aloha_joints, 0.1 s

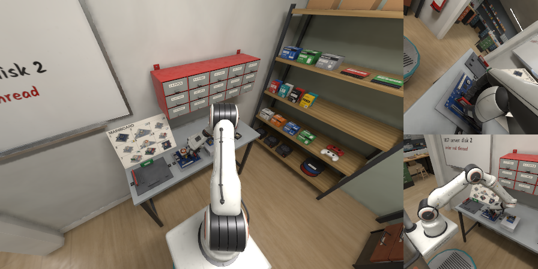R joints 33 53 86 -113 -77 44, 603 -180 45, 24 7 -97, -2 100 7, 7, tips 22 53 177, 33 81 178, 9 82 178, -15 61 79, -31 60 73. Torso joints 578. Base. Camera 12 112 881, 61 -37 -70, -52 -85 0
[0.580, 0.928, 1.507, -1.969, -1.345, 0.765, 0.05, 0.022, 0.053, 0.177, 0.033, 0.081, 0.178, 0.009, 0.082, 0.178, -0.015, 0.061, 0.079, -0.031, 0.060, 0.073, 0.578, 0.000, 0.000, 0.000]

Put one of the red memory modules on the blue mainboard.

[0.580, 0.928, 1.506, -1.969, -1.345, 0.765, 0.13, 0.022, 0.046, 0.177, 0.033, 0.086, 0.178, 0.009, 0.086, 0.178, -0.015, 0.059, 0.084, -0.031, 0.057, 0.076, 0.578, 0.000, 0.000, 0.000]
